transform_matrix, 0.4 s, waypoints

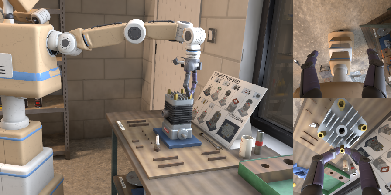R 27 -816 233, 1 -1 -100, 91 -41 1, 6, tips 0 -12 145, 0 11 146. L 283 -30 212, 0 0 -100, 0 -100 0, 126, tips 0 75 146, 0 -74 147. Base. Camera -1159 -833 529, 95 16 -27, 18 -98 4
right matrix: 0.414 0.910 0.005 0.027 0.910 -0.414 -0.008 -0.816 -0.005 0.008 -1.000 0.233; gripper: 0.006; thumb: 0.000 -0.012 0.145; index: 0.000 0.011 0.146
left matrix: 1.000 0.001 -0.002 0.283 0.001 -1.000 0.002 -0.030 -0.002 -0.002 -1.000 0.212; gripper: 0.126; thumb: 0.000 0.075 0.146; index: 0.000 -0.074 0.147
base: 0.000 0.000 0.000

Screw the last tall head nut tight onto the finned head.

right matrix: 0.432 0.902 0.004 0.027 0.902 -0.432 -0.006 -0.816 -0.003 0.006 -1.000 0.233; gripper: 0.000; thumb: 0.000 0.017 0.128; index: 0.000 -0.029 0.118
left matrix: 1.000 0.000 -0.001 0.282 0.000 -1.000 0.001 -0.030 -0.001 -0.001 -1.000 0.212
